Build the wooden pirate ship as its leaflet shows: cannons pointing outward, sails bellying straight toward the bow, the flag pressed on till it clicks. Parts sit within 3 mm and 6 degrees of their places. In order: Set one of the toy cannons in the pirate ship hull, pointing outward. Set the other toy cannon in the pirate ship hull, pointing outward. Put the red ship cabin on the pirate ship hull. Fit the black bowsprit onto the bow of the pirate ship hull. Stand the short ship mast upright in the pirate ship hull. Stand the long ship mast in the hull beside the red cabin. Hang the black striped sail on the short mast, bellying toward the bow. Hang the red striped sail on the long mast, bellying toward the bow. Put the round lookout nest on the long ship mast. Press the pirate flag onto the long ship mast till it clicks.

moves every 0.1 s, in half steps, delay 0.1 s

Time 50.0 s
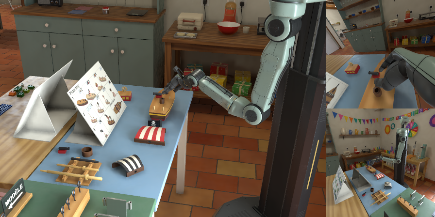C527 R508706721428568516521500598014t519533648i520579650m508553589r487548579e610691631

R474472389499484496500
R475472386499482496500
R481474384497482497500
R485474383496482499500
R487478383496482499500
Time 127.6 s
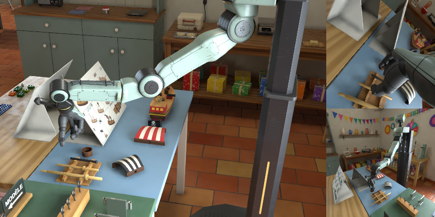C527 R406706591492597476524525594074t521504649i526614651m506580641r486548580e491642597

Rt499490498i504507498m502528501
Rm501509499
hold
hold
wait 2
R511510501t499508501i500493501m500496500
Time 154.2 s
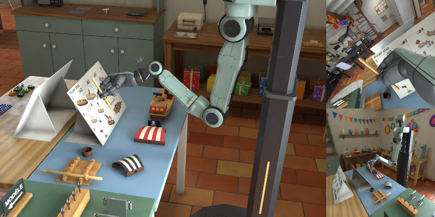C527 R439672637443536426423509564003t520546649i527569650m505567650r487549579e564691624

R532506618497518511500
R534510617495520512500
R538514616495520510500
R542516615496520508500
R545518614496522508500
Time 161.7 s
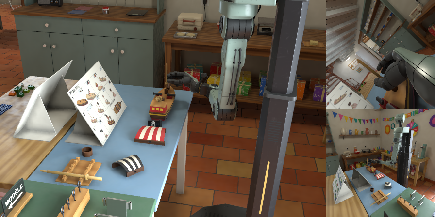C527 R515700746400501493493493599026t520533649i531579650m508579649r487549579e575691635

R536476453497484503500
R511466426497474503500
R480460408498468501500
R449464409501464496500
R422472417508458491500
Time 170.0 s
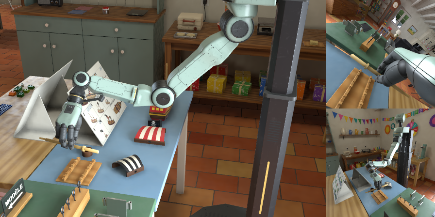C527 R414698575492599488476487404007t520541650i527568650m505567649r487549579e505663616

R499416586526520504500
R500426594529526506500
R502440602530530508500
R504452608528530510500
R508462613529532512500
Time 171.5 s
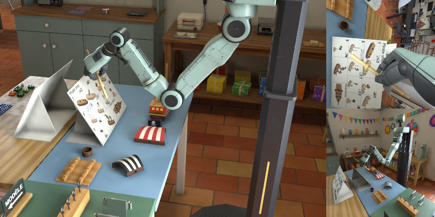C527 R430661665491571569411525462007t520541650i527568650m505567649r487549579e516672629

R569480594531530505500
R576482590529532506500
R582484583528534504500
R589488579530536501500
R594492574530536501500
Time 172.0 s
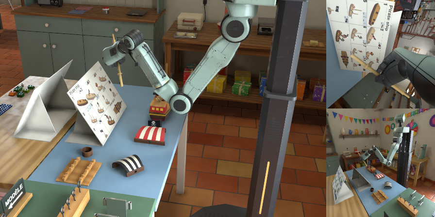C527 R451655690511551585403525497007t520541650i527568650m505567649r487549579e526678631

R598496568530536503500
R601504563530534503500
R604518558532534503500
R601530550534534502500
R589550537534526502500
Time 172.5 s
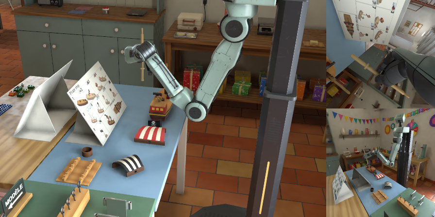C527 R480656708538529588408517534007t520541650i527568650m505567649r487549579e544686629

R577570526534518500500
R567582515529508499500
R558586505527500498500
R544580499520496498500
R528568496514494498500
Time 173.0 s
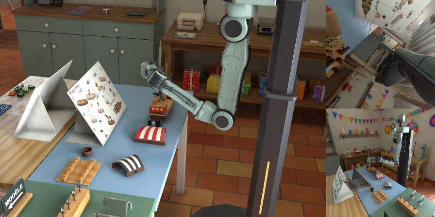C527 R500675713547506588412504547007t520541650i527568650m505567649r487549579e573692620

R516552497
R506536498502498499500
R502518499
R502506499
hold
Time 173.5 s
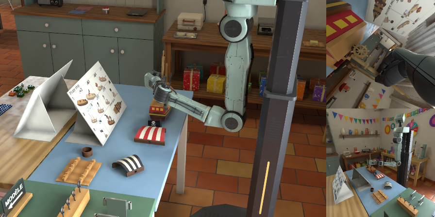C527 R502684713544501590410502544007t520541650i527568650m505567649r487549579e583692616

hold
hold
R499502503496500495500
R499504504493500492500
R499504504
hold
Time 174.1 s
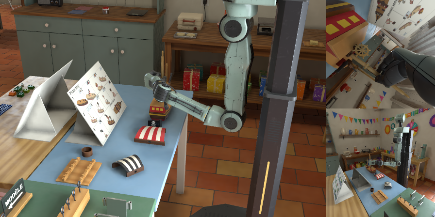C527 R502685713545502589411507544007t520541650i527568650m505567649r487549579e582692616

R500502500
hold
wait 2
R499508498
R499514498
R499512498500498500500
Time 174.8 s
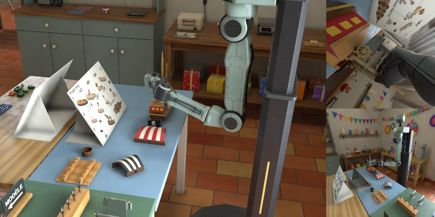C527 R502687713545502589411507544007t520541650i527568650m505567649r487549579e582692616

R500508500
hold
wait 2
R500502500
R500508500
R500510500
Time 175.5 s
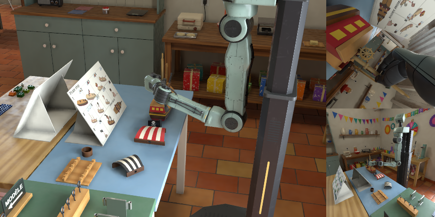C527 R502688713544502590410507544007t520541650i527568650m505567649r487549579e583692616

R500510500
R500510500498500501500
R500512500
R500512500
R500510500
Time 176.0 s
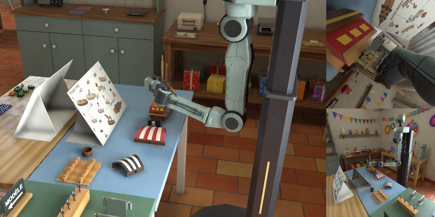C527 R502691713544503590410507544007t520541650i527568650m505567649r487549579e583692616

R498506501
hold
R500502500
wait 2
Rt499502499i500500499m500501500
Rt500499500i500499500m500499500
R496502495i500501500m500501500
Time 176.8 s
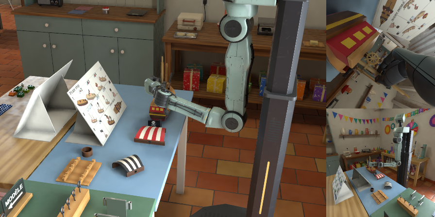C527 R502693713544503590410507544008t519541650i527569650m505567649r487549579e583692616

R494500487
R488498474t501500500i500501500m500501500
R480498462i500501500m500501500
R466502444497498505500t500496500i500505500m500505500
R456508426495494512500t500494499i502508500m501509500
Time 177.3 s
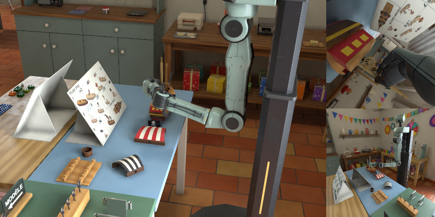C527 R499693708544503590410507543011t520539650i527570650m505569650r487549579e583692616

R450514413494488521500t500494499i503508500m502510500
R448518407492484528500m503506500
R452522406490482530500
R457522407489482531500i501500500
R463518413489482526500
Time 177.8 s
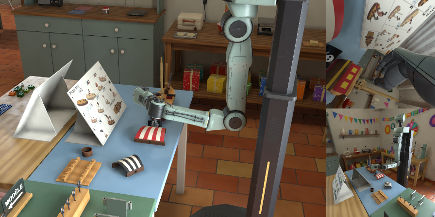C527 R486697684530517594406491532027t520533649i530579650m508579650r487549579e583692618

R473516425488484523500t500501500
R481514439489488520500
R485510452492490515500
R490506468495494510500
R494504479495496506500
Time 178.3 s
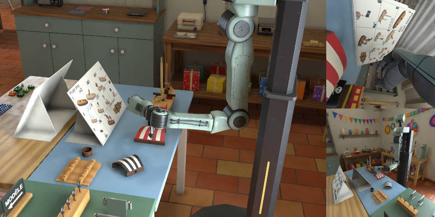C527 R478702664512530595406474521027t520533649i530579650m508579650r487549579e585691621

R497504490497498503500
R499502498
hold
hold
R500496500
R500488500e500488500
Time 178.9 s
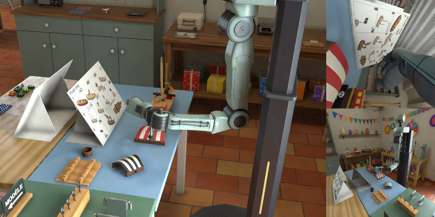C527 R477703662510532594406471520026t520533649i530579650m508579650r487549579e585691621

R500478500e500474500
R500466500e500464500
R500456500e500460500
R500448500e500458500
R500450500e500458500
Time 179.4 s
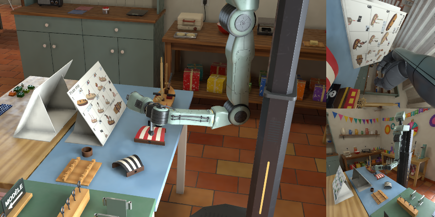C527 R477695662510532594406471520026t520533649i530579650m508579650r487549579e585684621

R500456500e500458500
R500460500e500458500
R500460500e500458500
R500458500e500458500
R500458500e502458499
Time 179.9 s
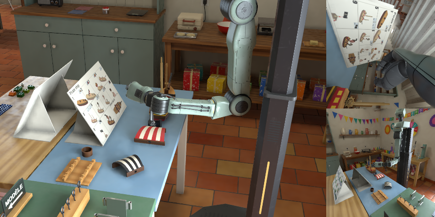C527 R477682662510532594406471520026t520533649i530579650m508579650r487549579e585673621

R500458500e502458499
R500458500e500458500
R500460500e500458500
R500460500e500458500
R500458500e502458499
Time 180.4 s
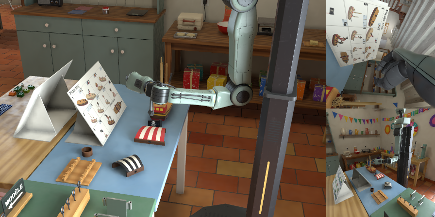C527 R477671662510532594406471520026t520533649i530579650m508579650r487549579e585661621

R500456500e502458499
R500460500e502458499
R500470500e502458499
R500482500e502470499
hold
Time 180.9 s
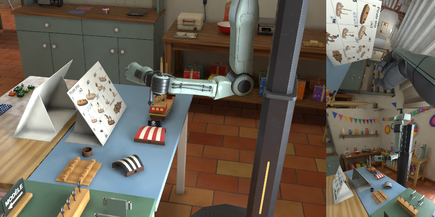C527 R477660662510532594406471520026t520533649i530579650m508579650r487549579e585649621

R500498500
hold
hold
R499500498t500501500i500499500
R498508488499498503500m500498501
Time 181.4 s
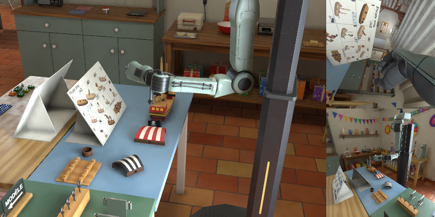C527 R477659662510532594406471520026t520533649i530579650m508579650r487549579e585648621

R495520476496496508500
R490534461493492513500m500499500
R490544447492488515500
R491558430488486521500
R492568419484484524500
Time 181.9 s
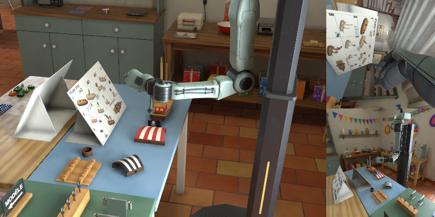C527 R475668651499538593408463515024t520534649i530578650m508578650r487549579e586648622

R496572413483480526500
R502574411481478527500
R508574412479478527500
R515572412477476528500
R522572414475472527500
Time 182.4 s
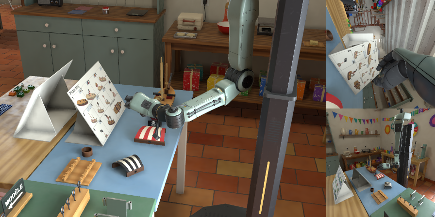C527 R474689626471549582419441506024t520534649i530578650m508578650r487549579e585648625

R528574416473470527500
R535572418470470526500
R539568423468468525500
R541566431465464523500
R543564436465462521500
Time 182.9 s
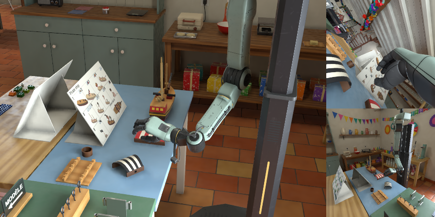C527 R482708602436555554436423502024t520534649i530578650m508578650r487549579e583648628

R540556448467464514500
R533548458471468509500
R526542469475474508500
R516534478480480504500
R505524488487486500500
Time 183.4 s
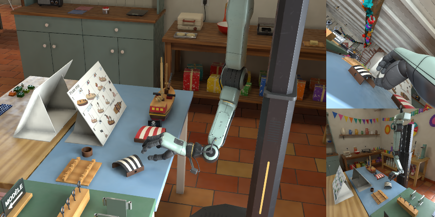C527 R491722589418555518445417506024t520534649i530578650m508578650r487549579e580648628

R497516497493492498500
R496510501
hold
hold
hold
hold
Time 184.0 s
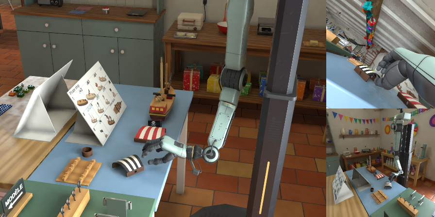C527 R491725588418556511444417507024t520534649i530578650m508578650r487549579e580648626

R490500501
R478502503
R470502503
R470502503
R474502504
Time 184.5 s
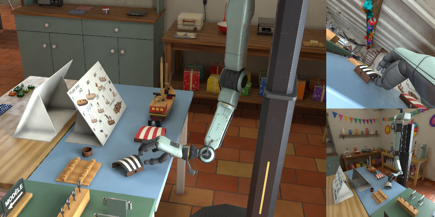C527 R485725588418556511444417507024t520534649i530578650m508578650r487549579e579648624

R476502505
R480502504
R484502503
R486502502
R487500500
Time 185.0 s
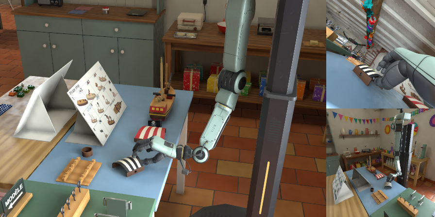C527 R480726589418556511444417507024t520534649i530578650m508578650r487549579e577648620

R492500500
R496500501
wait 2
Rt500509500i497493500m497492500
Rt501517498i497487496m498487495
Ri498486495m499487494
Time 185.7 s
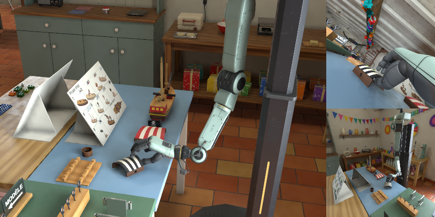C527 R478726589418556511444417507021t520536649i530576651m507576650r487549579e576648619

Rt501510498i499486495m500487493
Rt502514496i499486494m500488493
Rt502521494i499487494m501487492
Rt503525492i499488494
Rt502528490m501488492
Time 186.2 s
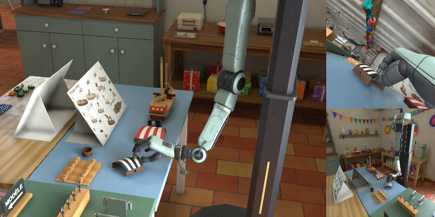C527 R478726589417555511445417507003t520544649i528566647m505565645r487549579e576648619

R500506500499500498500t502529489
Rt502529489m501488493
hold
hold
R498502501t497505497m500490497
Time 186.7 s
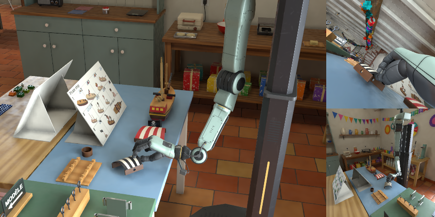C527 R478725589417554511446416507000t521548649i527568648m506567645r487549579e575648619

R498498501t497507496m500491498
R500490500t497510494m500491498
R500480500499500496500t499518491m500490496
R500464500t501525490m501489494
R499448503499502498500t501526490m501488492
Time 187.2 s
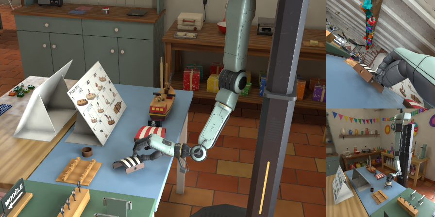C527 R478722589417555511445417507000t520545647i527564646m505561644r487549579e579648622

R487432512498508501500
R473420527498516501500m499494496
R456422549496530501500m497490493
R446428569492542502500m497488492
R444434582492546502500
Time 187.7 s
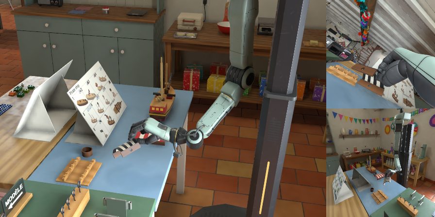C527 R472704596420556521446418517000t520548647i527565646m507561644r487549579e587647629

R447438592492548500500
R453442598491550497500m496488492
R461446604487552493500
R468450608485550492500
R473450611482550491500
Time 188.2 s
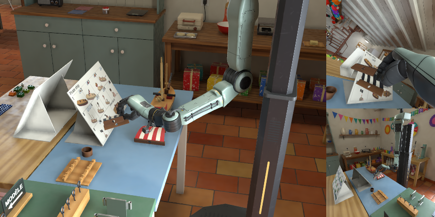C527 R459688622438562547458422547000t521548647i528564646m510561644r487549579e582648622

R481452615478548490500
R488452617476546489500
R495452621471544486500
R502454621467540487500
R507458619465534488500
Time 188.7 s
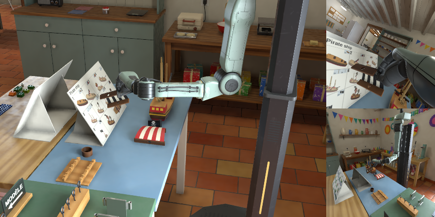C527 R456675654468580551476441577000t521548647i528564646m510561644r487549579e570648618

R513460615464526490500
R519464609465518494500
R524466606468514497500
R529468602471508501500
R533470599473504506500
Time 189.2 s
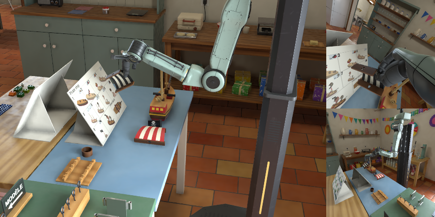C527 R460666684483595525491473596000t521548647i528564646m510561644r487549579e557647623

R538474595476502510500
R546476595481500512500
R552480593483498514500
R559484589486498517500
R566490584489500520500
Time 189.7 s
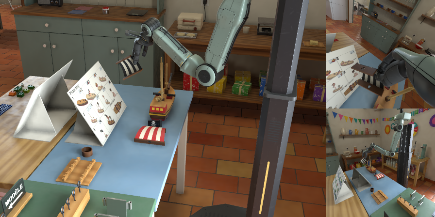C527 R471659709474597503492495600000t521548647i528564646m510561644r487549579e555645633

R571494581491502524500
R578496576493504525500
R583498573496506526500
R588496569498510528500
R593494565499512530500
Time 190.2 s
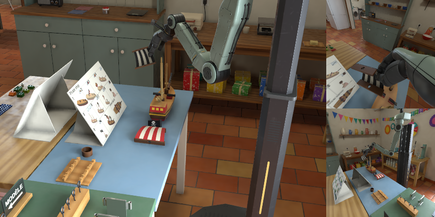C527 R490657731453588495493503600000t521548647i528564646m510561644r487549579e563646639

R593494557503512529500
R593494551504512528500
R581496540505512524500
R566502530506512519500
R546510519504510513500
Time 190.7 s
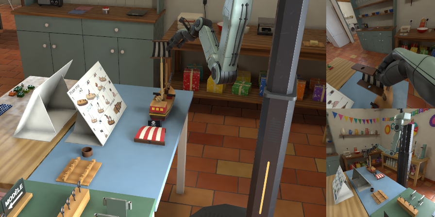C527 R514654747431572502503501600000t521548647i528564646m510561644r487549579e572647637

R526514511502506508500
R512512505
hold
R500502500
hold
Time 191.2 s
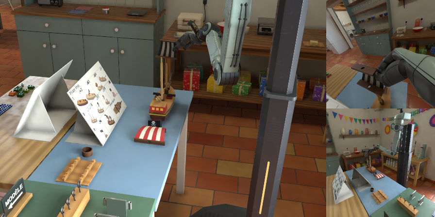C527 R521657751426567506508499600000t521548647i528564646m510561644r487549579e574647635

hold
hold
R500498500505500496500
R500498500511498495500
R500498500513498494500
R499498498513498494500
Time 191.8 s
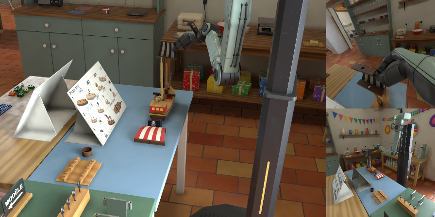C527 R521657751428569509507495600000t521548647i528564646m510561644r487549579e574647634

R500498500511498495500
R500500500511498495500
R500512500
R500526500502498499500
R500532500
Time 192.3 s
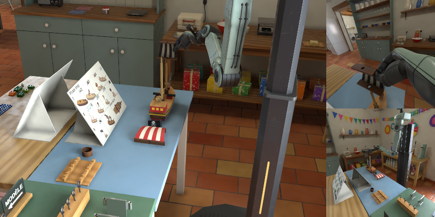C527 R521658751431571514505485599000t521548647i528564646m510561644r487549579e574648631

R500532500
R499526498
R499520498
R500512500
R500508500
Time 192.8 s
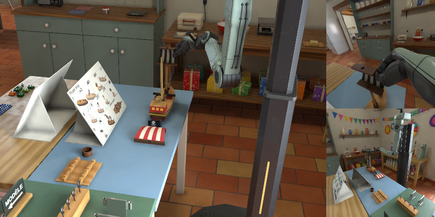C527 R521665751431571514504485599000t521548647i528564646m510561644r487549579e574648629

hold
hold
hold
R500512500
R500526500
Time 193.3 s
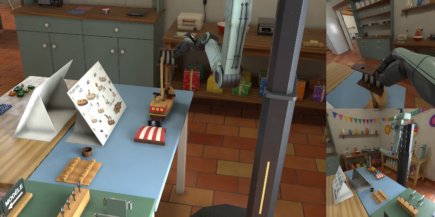C527 R521666751431571514504485599000t521548647i528564646m510561644r487549579e574648629

R500538500
R500544500
R500548500
R500548500
R502546499
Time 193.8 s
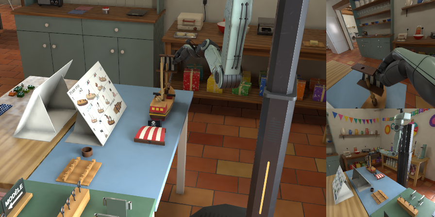C527 R521677751431571514504485599000t521548647i528564646m510561644r487549579e574648628

R502544499
R500538500
R500530500
R500520500
R500514500
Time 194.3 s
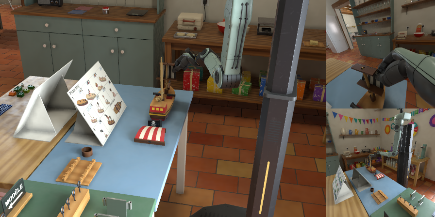C527 R521688751431571514504485599000t521548647i528564646m510561644r487549579e574648629

R501512502498502501500
R501514502496502501500
R501514502496500501500
R501510504
hold
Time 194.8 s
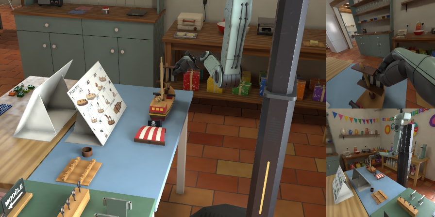C527 R521692751430571513505487599000t521548647i528564646m510561644r487549579e574648630

hold
hold
Rt500512496i500495498m499497499
Rt500501500i500499500m500499500
Rt500499500i500501500m500501500
hold
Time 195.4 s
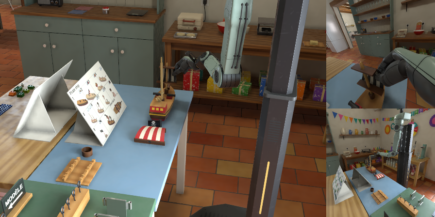C527 R521693752430571513505487599000t521547648i528565647m510562645r487549579e574648630

Rt500500499i500501499m500501499
Rt500500499i500501500
Rt500495500i499506501m501506501
Rt499487501i501516503m501513503
Rt498487501i502517503m501514504
